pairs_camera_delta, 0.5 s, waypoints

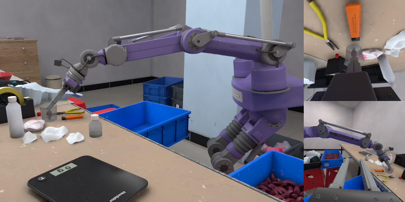R -144 -206 1305, 28 24 -93, -96 6 -28, 34. L -390 22 1010, -64 77 -4, 35 24 -91, 0. Camera 333, 0 -97 -25

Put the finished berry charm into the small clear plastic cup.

R: position x=+0 y=+0 z=+0 | L: position x=+0 y=+0 z=+0 grip=+15
